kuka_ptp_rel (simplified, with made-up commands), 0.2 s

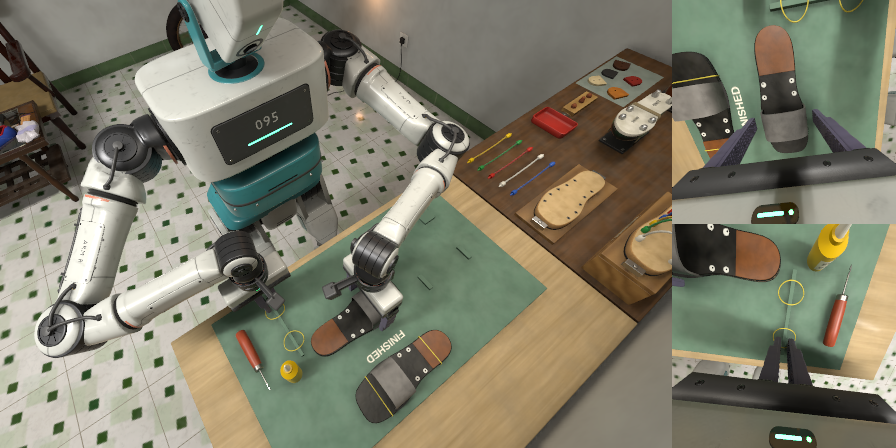R joints 57 47 -66 131 -107 103 78, 325 -174 58, 0 0 -100, -1 -100 0, 12. L joints 75 12 -81 85 -105 95 -20, 463 8 55, 0 0 -100, -100 2 0, 104. Torso joints 345. Base. Camera 628 -162 781, -46 28 -85, 59 81 -5

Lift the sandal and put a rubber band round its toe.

R: PTP_REL {A1 0.00, A2 -0.02, A3 -0.01, A4 -0.05, A5 0.00, A6 0.00, A7 -0.03}
L: PTP_REL {A1 -1.28, A2 -0.17, A3 -1.03, A4 -0.97, A5 -1.08, A6 -1.53, A7 -0.56}
